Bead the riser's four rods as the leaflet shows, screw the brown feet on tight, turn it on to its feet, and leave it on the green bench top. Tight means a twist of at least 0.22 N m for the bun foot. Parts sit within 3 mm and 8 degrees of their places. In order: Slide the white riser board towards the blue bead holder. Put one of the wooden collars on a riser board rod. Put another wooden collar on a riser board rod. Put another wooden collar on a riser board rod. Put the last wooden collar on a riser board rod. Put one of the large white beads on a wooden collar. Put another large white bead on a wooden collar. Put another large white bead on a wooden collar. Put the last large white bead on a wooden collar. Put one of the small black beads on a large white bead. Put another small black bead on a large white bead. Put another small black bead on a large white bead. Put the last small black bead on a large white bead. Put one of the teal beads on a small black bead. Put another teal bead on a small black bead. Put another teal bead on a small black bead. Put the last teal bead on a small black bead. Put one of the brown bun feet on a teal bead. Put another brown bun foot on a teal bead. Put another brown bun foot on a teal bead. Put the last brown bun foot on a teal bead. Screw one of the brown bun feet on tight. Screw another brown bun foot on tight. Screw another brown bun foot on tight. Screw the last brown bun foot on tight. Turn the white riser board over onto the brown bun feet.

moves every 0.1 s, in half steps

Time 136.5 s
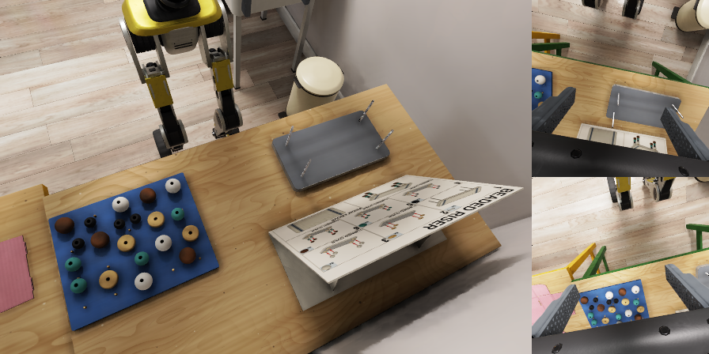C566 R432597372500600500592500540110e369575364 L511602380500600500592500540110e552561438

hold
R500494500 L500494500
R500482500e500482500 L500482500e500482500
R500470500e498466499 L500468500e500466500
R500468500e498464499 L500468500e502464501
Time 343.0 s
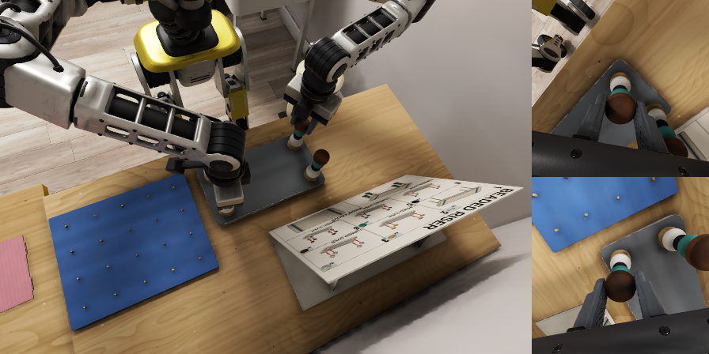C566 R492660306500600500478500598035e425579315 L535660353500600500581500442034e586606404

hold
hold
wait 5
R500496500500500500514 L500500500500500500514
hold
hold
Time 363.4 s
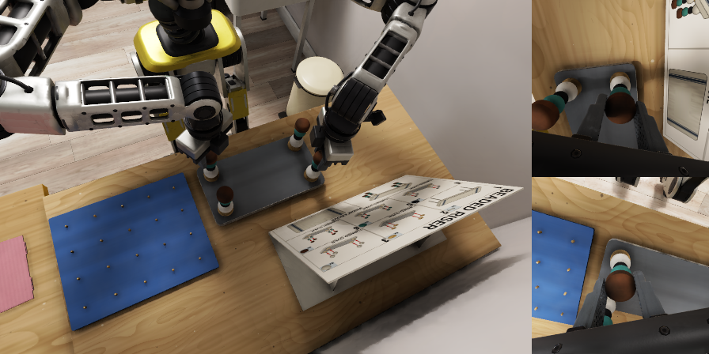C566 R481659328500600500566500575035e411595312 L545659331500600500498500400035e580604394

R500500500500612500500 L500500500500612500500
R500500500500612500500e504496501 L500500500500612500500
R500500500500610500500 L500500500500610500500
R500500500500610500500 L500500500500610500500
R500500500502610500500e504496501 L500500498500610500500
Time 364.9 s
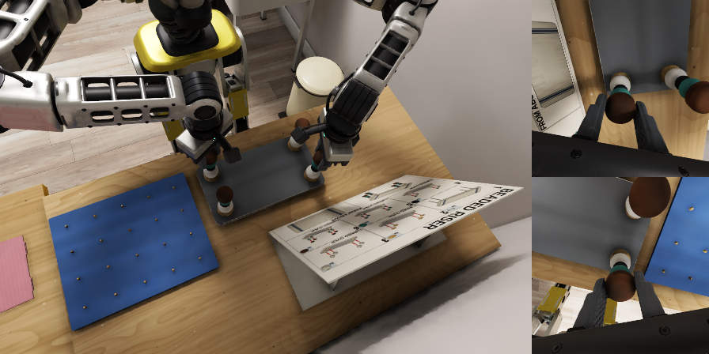C566 R481660328500600500432500426035e412592312 L545659331500600500504500600035e580603394

R500500500502612500500 L500500500500610500500e502496502
R500500500500610500500 L500500500500612500500
R500500500500610500500 L500500502500612500500
R500500500500610500500 L500500502500610500500
R500500500500610500500 L500500502500610500500
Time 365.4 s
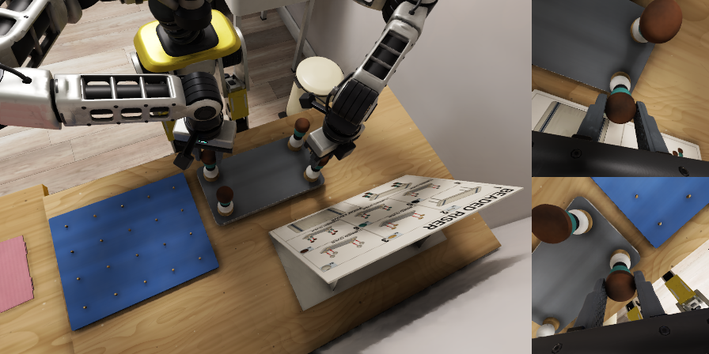C566 R481660328500600500403500522035e412590313 L545659331500600500589500546035e580603394

R500500500500610500500 L500500500500610500500
R500500500500606500500e502490502 L500500500500606500500
R500500500500600500500 L500500500500600500500
R500500500500572500500 L500500500500572500500
R500500500500532500500 L500500500500532500500
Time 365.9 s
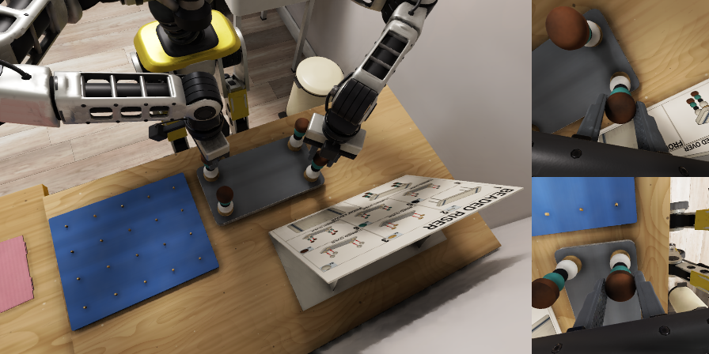C566 R481660328500600500451500587035e413588313 L545659331500600500594500466035e580604394

hold
hold
R502500500500500500514 L500500500500500500515
L500500500500500500513
hold
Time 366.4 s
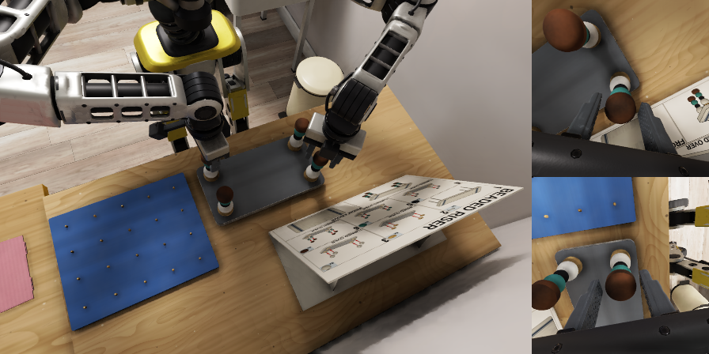C566 R481660328500600500452500588049e413588313 L545660331500600500594500465048e580604394

hold
R498500500500488500500 L500500500500488500500e502492502
R498500500500446500500 L500500500500446500500
R500500500500404500500 L500500500500404500500
R500500500500386500500 L500500500500386500500
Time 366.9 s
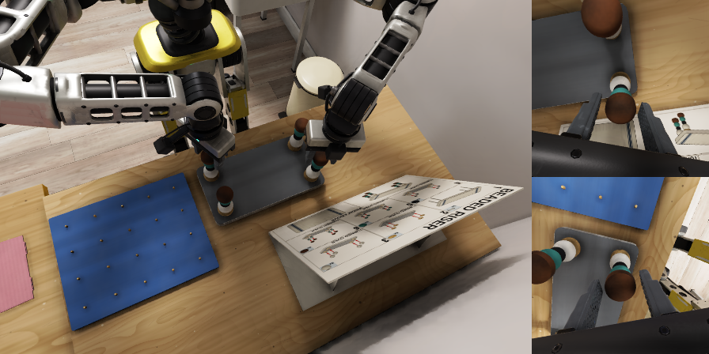C566 R481660328500600500416500553049e413589313 L545659331500600500599500514048e580603394

R500500500500384500500 L500500500500384500500
R500500500500384500500e498504500 L500500500500384500500
R500500500500384500500 L500500500500384500500
R500500500500384500500 L500500500500384500500e502496502
R500500500500384500500 L500500500500384500500
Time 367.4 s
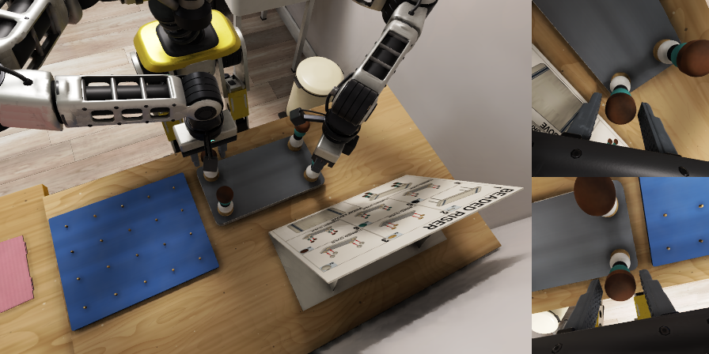C566 R481660328500600500414500449049e412591312 L545659331500600500532500595048e580603394

R500500500500384500500 L500500500498384500500
R500500500500384500500e500504500 L500502500498384500500
R500500500500384500500 L500500500500384500500
R500500500500384498500 L500498500500384500500
R500500500500384498500e500504500 L500500500500384500500e502496498
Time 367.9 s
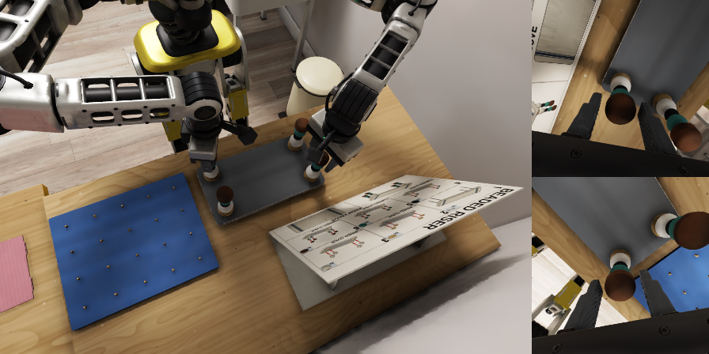C566 R481660328500600500507500400049e412593312 L545660331500600500430500571048e580604394

R500500500500384500500 L500500500500384500500
R500500500500384500500 L500500500500384500500
R500500500500384500500e500502500 L500500500500384500500
R500500500500384500500 L500500500500384500500
R500500500500384500500 L500500500500384500500
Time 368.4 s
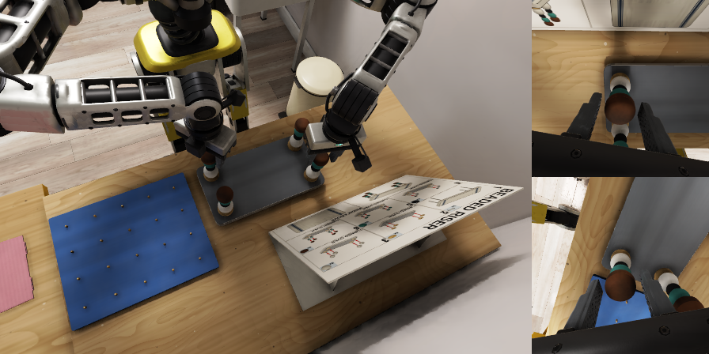C566 R481660328500600500592500462049e412593312 L545660331500600500405500469048e580604394

R500500500500384500500 L500500500500384500500
R500500500500384500500e502498500 L500500500500384500500
R500500500500384500500 L500500502500384500500e502496502
R500500500500384500500 L500500500500384500500
R500502500500384500500 L500500500500384500500
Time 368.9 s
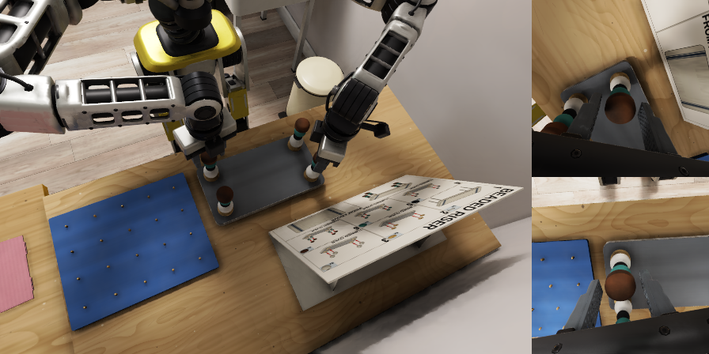C566 R481660328500600500576500565049e412594312 L545659331500600500485500401048e580604394

R500502500500384500500 L500500500500384500500
R500500500500384500500 L502500500500384500500
R500498500500394500500 L500500500500394500500
R500500500500428500500 L500500500502428500500
R500500500500462500477 L500500500502462500477
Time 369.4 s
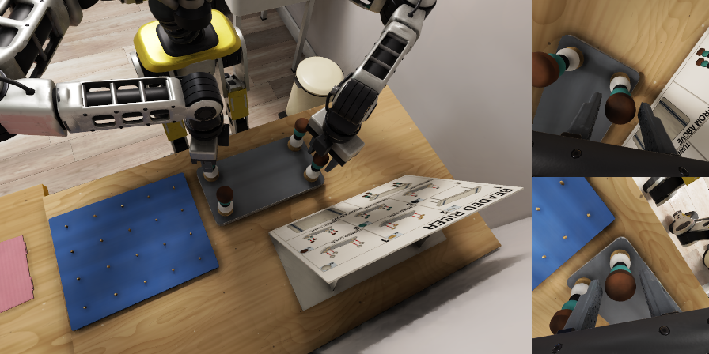C566 R481660328500600500498500600049e412596312 L545659331500600500567500425048e580605394

R500500500 L500500500500486500500
hold
R500500500500500500500
R500500500500510500500e502494500 L500500500500510500500
R500500500500552500500e504492501 L500500500500552500500
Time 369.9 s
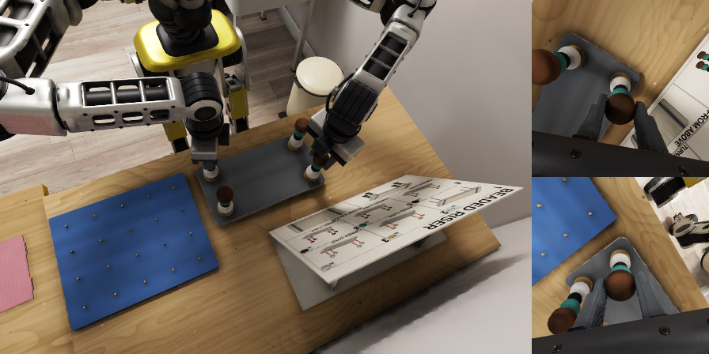C566 R481660328500600500503500600035e412595312 L545660331500600500563500422034e580605394

R500500500500592500500 L500500500500592500500
R500500500500608500500 L500500500500608500500
R500500500500610500500 L500500500500610500500
R500500500500610500500e502490502 L500500500500610500500
R500500500500610500500 L500500500500610500500e502494502
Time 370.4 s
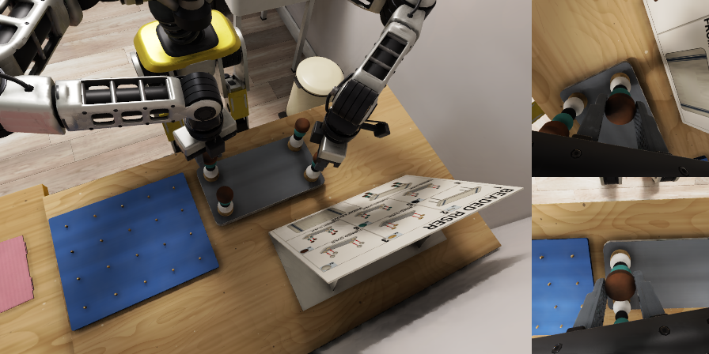C566 R481660328500600500586500550035e412594312 L545660331500600500467500406034e580605394

R500500500500610500500e502496500 L500500500500610500500
R500500500500610500500 L500500500500612500500
R500500500500612500500 L500500502500612500500
R500500502500612500500 L500500502500610500500
R500500500500610500500e502494500 L500500502500610500500e502492498
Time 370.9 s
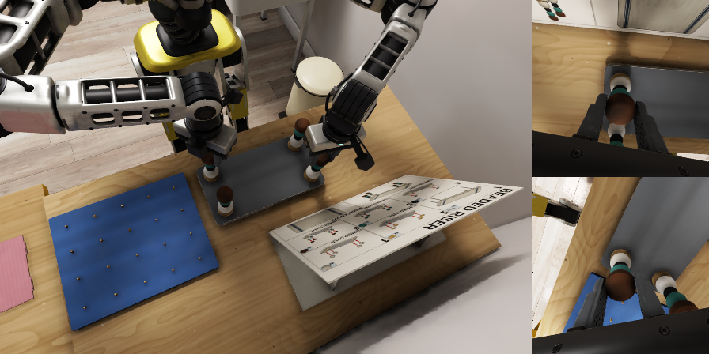C566 R481660328500600500586500450035e412594312 L545660331500600500402500482034e580604394

R500500500500610500500 L500500502500610500500
R500500500500612500500 L500500502500610500500
R500500500500612500500 L500500500500612500500
R500500500500610500500e502496500 L500500500500612500500
R500500500500610500500 L500500500500610500500
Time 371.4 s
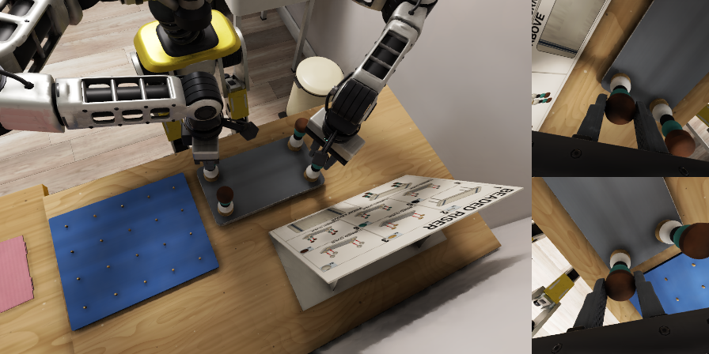C566 R481660328500600500499500400035e412593312 L545660331500600500436500577034e580604394

R500500500500610500500e502494500 L500500500500610500500
R500500500500610500500 L500500500500610500500
R500500500500612500500 L500500500500610500500
R500500500500612500500e502490502 L500500500500610500500
R500500500500610500500 L500500500500612500500
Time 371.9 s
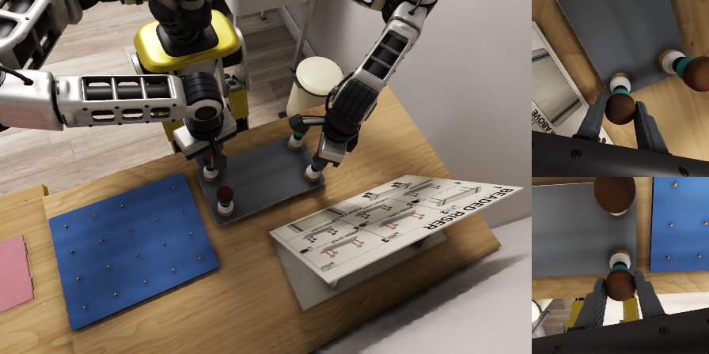C566 R481660328500600500413500451035e412591312 L545660331500600500534500594034e581604394

R500500500500610500500 L500500500500612498500e498496498
R500500500500612500500 L500500500500610498500
R500500500500610500500 L500500498500610500500
R500500500500610500500 L500500500500612500500
R500500500500610500500 L500500500500610500500
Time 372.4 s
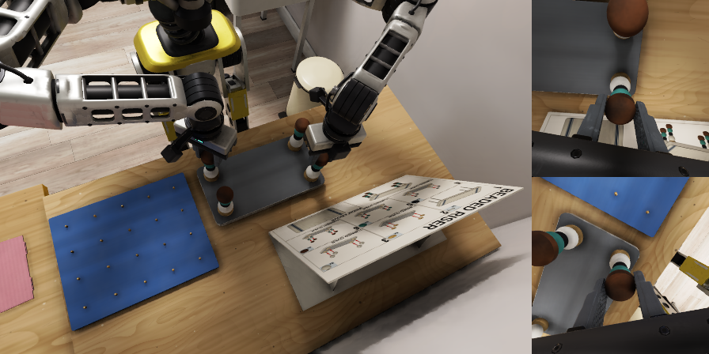C566 R481660328500600500414500551035e413590313 L545660331500600500599500516034e580604394

R500500500500604500500e500490502 L500500500500602500500
R500500500500588500500 L500500500500588500500e500494500
R500500500500550500500 L500500500500552500500
R500500500500516500500
hold
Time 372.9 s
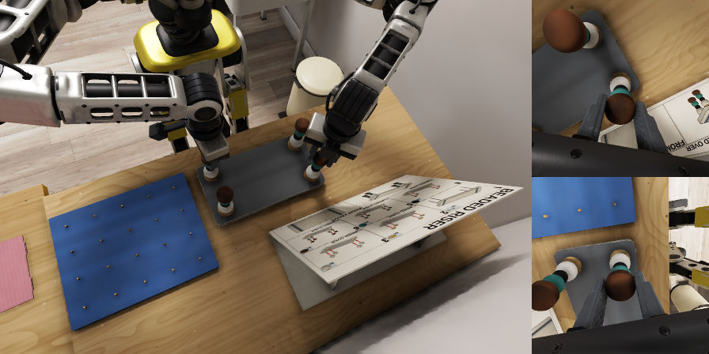C566 R481660328500600500451500587035e413588313 L545660331500600500594500465034e580603394

hold
R500500500500500500514 L500500500500500498515
L500500500500500498513
L500500500500500500500
hold
R500500500500488500500 L500500500500490500500
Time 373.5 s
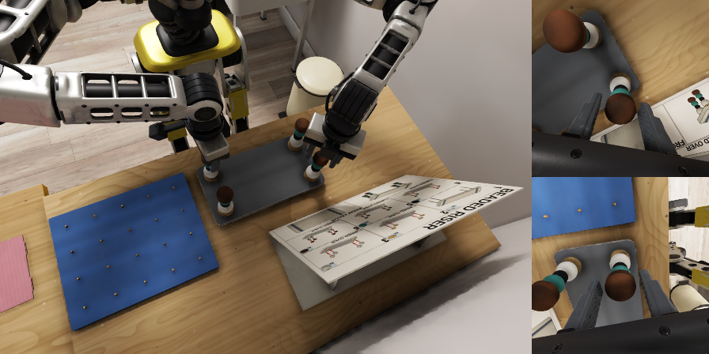C566 R481660328500600500451500587049e413588313 L545660331500600500594500465047e580603394

R500500500500448500500 L500500500500448500500
R500500500500410500500 L500500500500408500500
R500500500500394500500 L500500500500392500500
R500500500500390500500 L500500500500390500500
R500500500500388500500 L500500500500390500500
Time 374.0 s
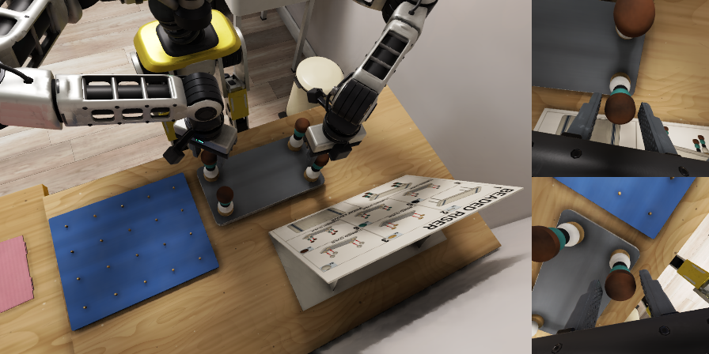C566 R481660328500600500404500527049e413590312 L545660331500600500591500542047e580603394

R500500500500390498500 L500500500500390500500
R498500500500390498500e498500502 L500500500500390500500e500496500
R498500500498390500500 L500500500500390500500
R500500500498390500500 L500500500500390500500
R500500500500390500500 L500500500500390500500
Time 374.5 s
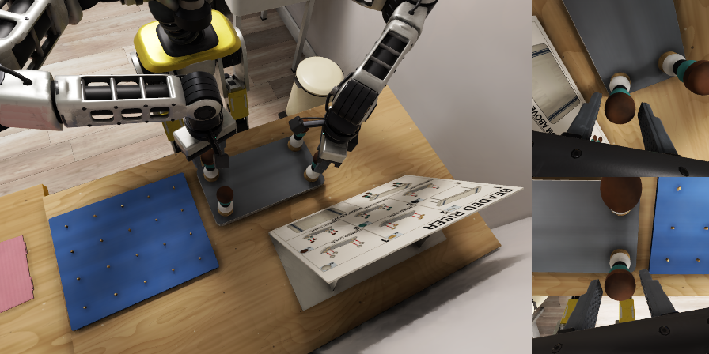C566 R481660328500600500429500430049e412591312 L545660331500600500509500600047e580603394

R500500500500390500500 L500500500500390500500
R500500500500390500500e500500500 L500500500500390500500
R500500500500390500500 L500500500500390500500
R500500500500390500500 L500500500500390500500
R500502500500390500500 L500500500500390500500
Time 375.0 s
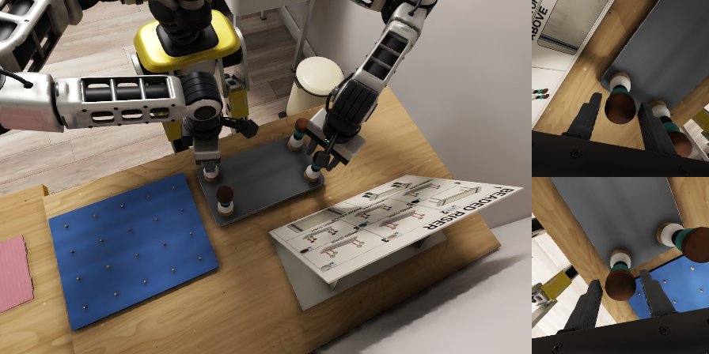C566 R481660328500600500525500403049e412593312 L545660331500600500418500557047e580604394

R500500500500388500500 L500500500500390498500e502494502
R500500500500388500500 L500500500500388498500
R500500500500390500500 L498500500500388500500
R500500500500390500500e502498500 L500500500500390500500
R500500500500390500500 L500500500500390500500
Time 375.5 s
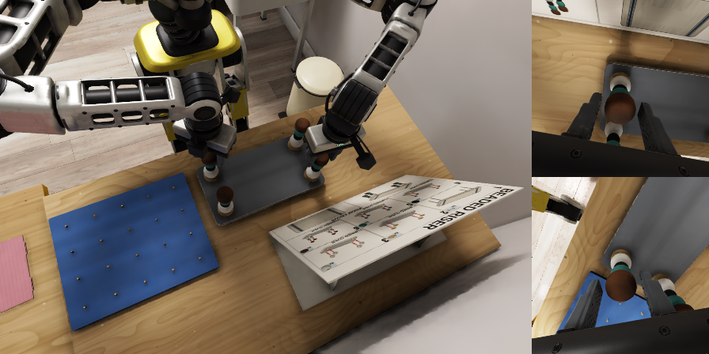C566 R481660328500600500597500474049e412594312 L545660331500600500410500457047e580604394

R500500500500390500500 L500500500500390500500
R500500500500390500500 L500500500500390500500
R500500500500390500500 L500500500500390500500
R500500500500398500500e502498500 L500500500500398498500
R500500500500432500500 L500500500500434498500
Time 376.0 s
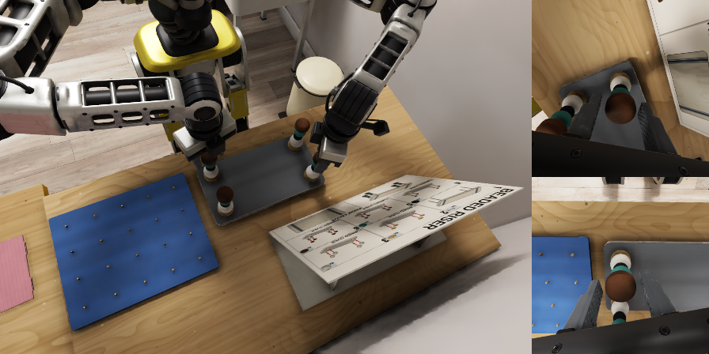C566 R481660328500600500572500569049e411595312 L545660331500600500490500401047e580605394

R502500500500468500477 L500500500500470500478
R500500500 L500500500500488500500
hold
hold
R500500500500510500500 L500500500500512500500
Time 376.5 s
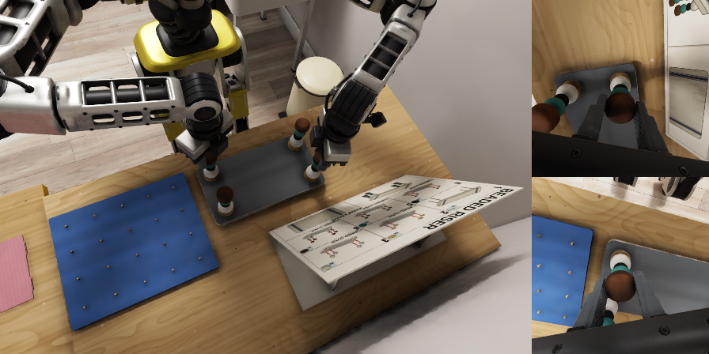C566 R481660328500600500562500579034e412594312 L545660331500600500505500400035e580605394

R500500500500552500500 L500500500500554500500
R500500500500594500500 L500500500500594500500e502494502
R500500500500610500500 L500500500500610500500
R500500500500612500500 L500500500500612500500
R500500500500614500500e504496501 L500500500500614500500
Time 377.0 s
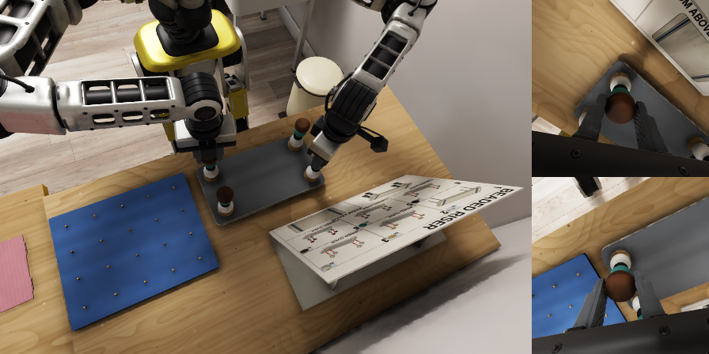C566 R481660328500600500599500510034e412594312 L545660331500600500431500428035e580604394

R500500500500614500500 L500500500500614500500
R500500500500614500500 L500500500500614500500
R498500500500614500500e500490502 L500500500500614500500
R498500500500614500500 L500500498500612500500e500496500
R498500500500614500500 L500500500500612500500
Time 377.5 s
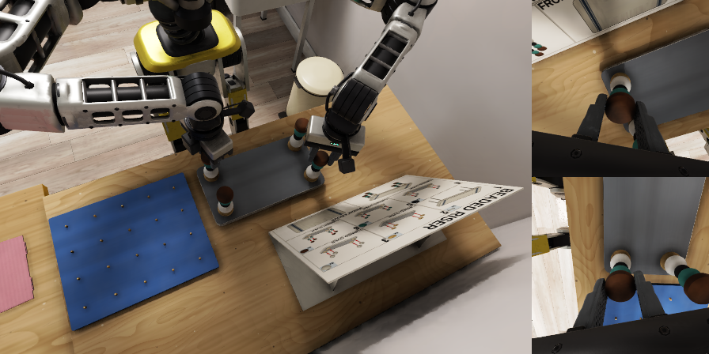C566 R481660328500600500556500417034e412592312 L545660331500600500404500527035e580604394

R498500500500612500500 L500500500500614500500
R498500500500612500500 L500500500500614500500
R498500500500614500500 L500500500500614500500
R498500500500614500500 L500500500500614500500
R498500502502614500500e500494502 L500500500500612498500
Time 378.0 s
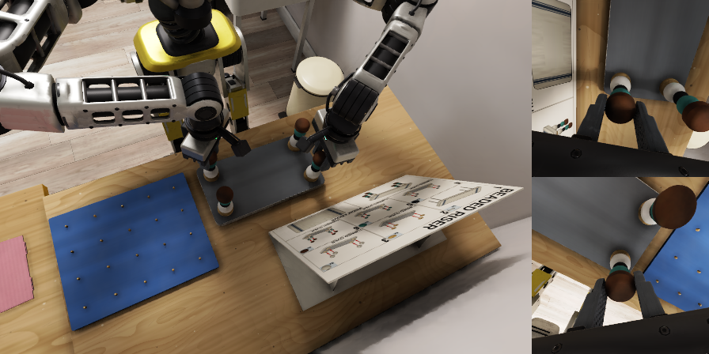C566 R481660328500600500454500411034e412592312 L545660331500600500478500598035e580604394

R498500502502614500500 L500500500500612498500e500496500
R500500502500614500500 L498500500500614500500
R500500502500612500500 L500500502500614500500
R500500502500612500500 L500500502500614500500
R500500500500614500500 L500500500500614500500
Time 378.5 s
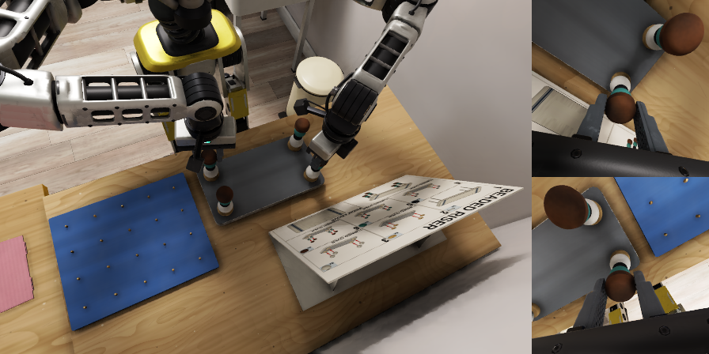C566 R481660328500600500400500498034e412590312 L545660331500600500575500566035e580603394

R500500500500614500500 L500500500500614500500
R500500500500614500500e500490502 L500500500500612500500
R500500500500608500500 L500500502500606500500e500492498
R502500500500592500500 L500500502500592500500
R502500498500556500500 L500500500500556500500
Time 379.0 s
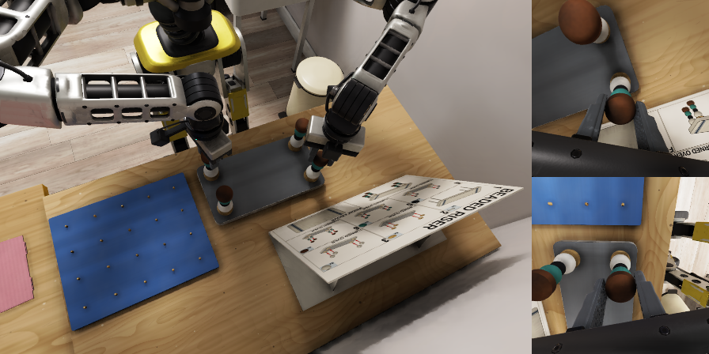C566 R481660328500600500443500582035e413589313 L545660331500600500597500474035e581603394

hold
hold
R500500500500500500500
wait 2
L498500500500502500500
hold
R500500498500500500525 L498500500500502500525
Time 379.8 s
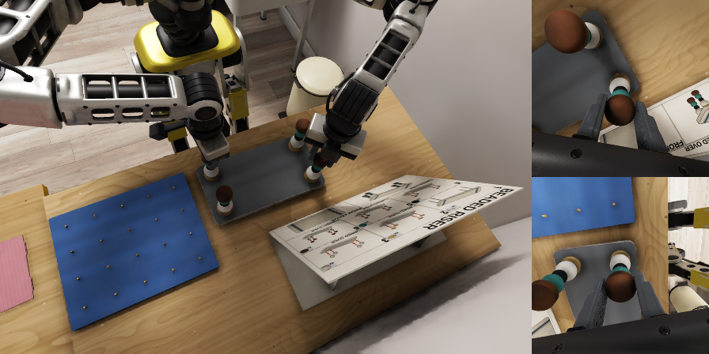C566 R481660328499600500450499587034e413589313 L545660331500600500594500466037e581603394

hold
R500498498500502498500
L500500500
R500490500500478500500 L500490502500484500500
R500472498498434500500 L500472500500450500500
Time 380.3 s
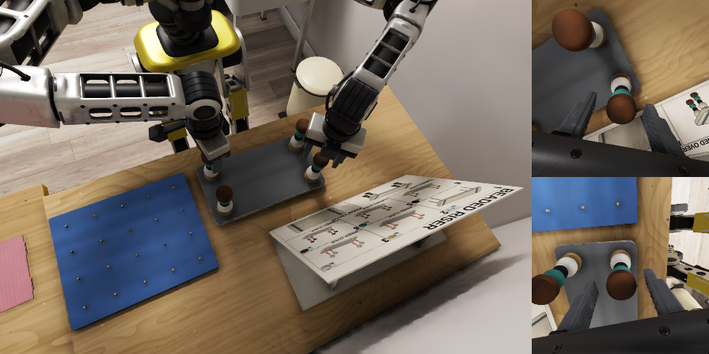C566 R481658328500600500440500580059e412589313 L545658331500600500597500475059e580602394

R498460498498400500500 L502460500500426500500
R494460499500388500500 L504460501500418500500
R487468495500388500500 L513468507500416500500
R472480486500390500500e468496506 L525480517500416500500
R459494479500392500500 L534492532500416500500
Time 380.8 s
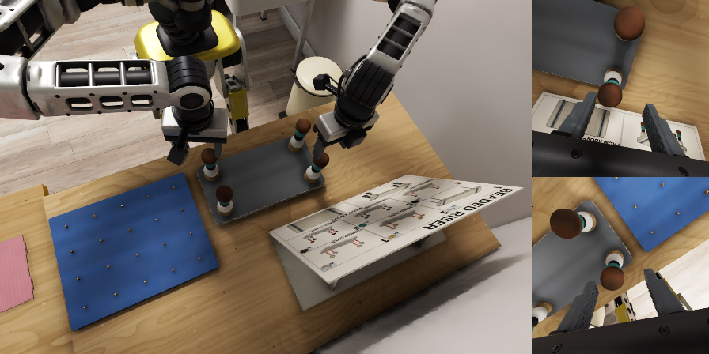C566 R477650326500600500401500488059e407588314 L549650334500600500586500551059e582599396

R453502478500394500500 L538500545500416500500e525494548
R453510478500396500500 L536508554500416502500
R457516481501398496500 L528518561499418506500
R462526484500400488500 L518530561499418514500
R472536486502404480500 L507540557497420524500
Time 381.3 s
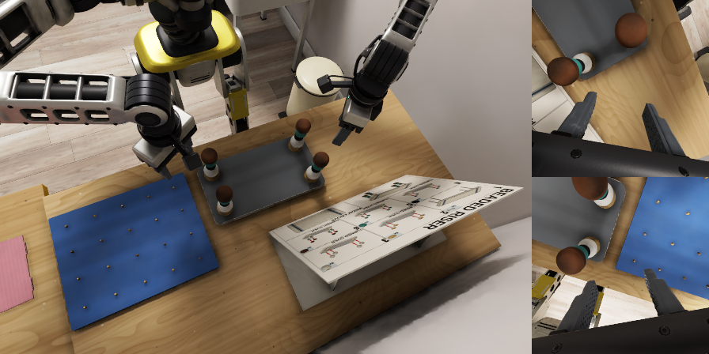C566 R465655321506600503454505412059e392594317 L556655349493600497524505597059e589600414

R482542490501406474500e436532523 L495546552496424530500
R493542496499408467500 L487544544499426536500
R500538502498416459500 L481540535498434547500
R505536503498428449500 L476538528496446560500
R511536506504446440500 L476536519490464567500
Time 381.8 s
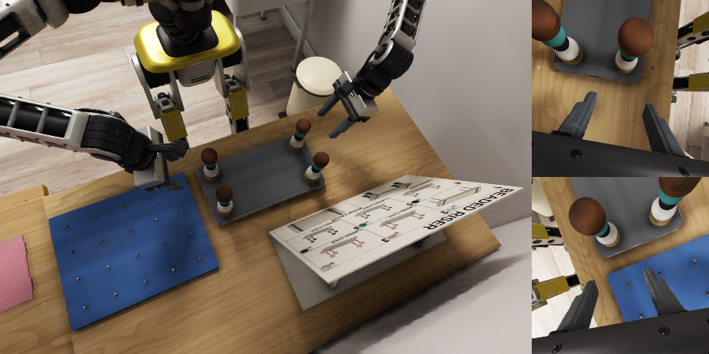C566 R464666321538591518531506405059e375604324 L552666359456588481462501593059e592608438

R516534510512466431500 L476532505481484563500
R524530511521484429500 L475526493473496560500
R530526512526496432500 L472522486474500558500
R534520513525500438500 L471516484475500552500e497532487
R534514513524500446500 L469510483476498546500
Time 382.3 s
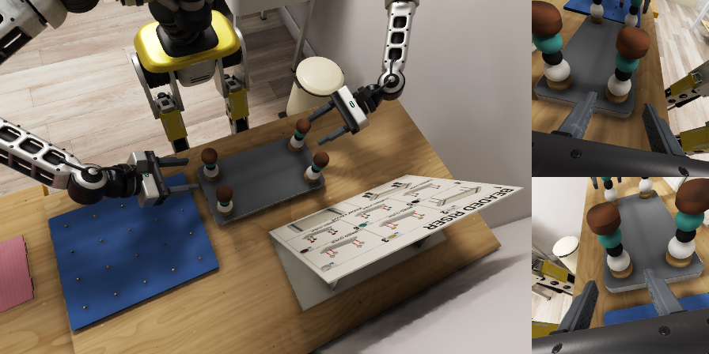C566 R472673324580547538542501409059e368617332 L544673357420547463458500591059e591615443

R528506512516500461500 L474506486482498535500
R515502507508500481500 L487502495492500519500
R504498501501500494500 L496498499
hold
hold
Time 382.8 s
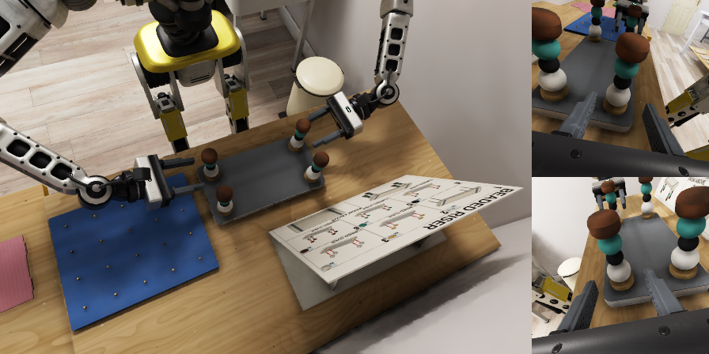C566 R475673325585534540542500409059e370623333 L542673356415534460458500591059e590620441

R511504508500502500500 L491504494500502500500
R521508515500504500500 L480508488500504498500
R531512519 L471514484500504498500
R537514520500502500500 L465516481
R535514518e523512486 L467514483
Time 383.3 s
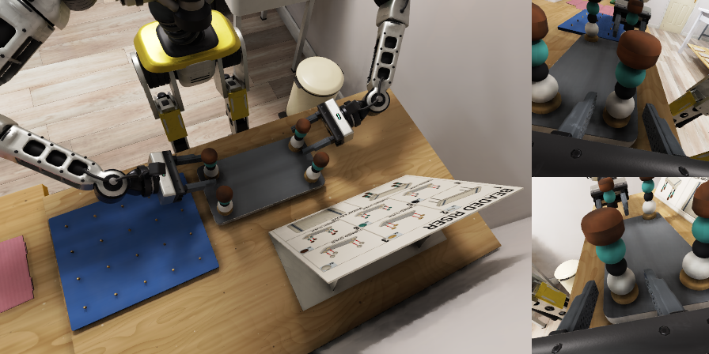C566 R482676329586534538540500408059e373626331 L535676352414535462460500592059e589623437

R526510512 L474510488
R513504505 L487506495
hold
R500500500
R500500500500500500460 L500500500500500500460
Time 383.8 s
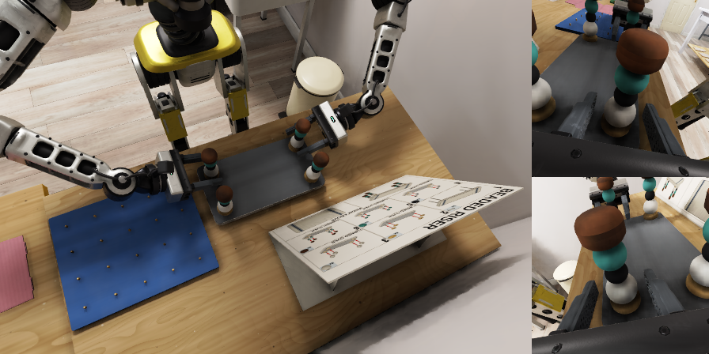C566 R485677330586534538540500408059e375627330 L532677351414535462460500592059e589625435

R500500500500500500460 L500500500500500500460
R500500500500500500460 L500500500500500500460
R500500500500500500490 L500498500500500500490
R500500500500500500490 L500498500500500500490
R500500500500500500490 L500498500500500500490
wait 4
R500490500 L500488500
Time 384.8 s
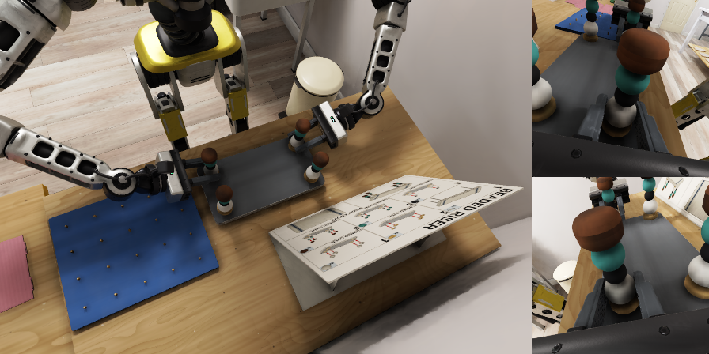C566 R485677330586534538540500408034e375627330 L532677351414535462460500592034e589625435

R500476500502500502500 L500474500500500502500
R500454498505500503500 L502454500505500505500
R500440500513500505500 L502440500511500506500
R498446500521500508500 L500446502519500508500
R498460500526500512500 L500460502524502511500
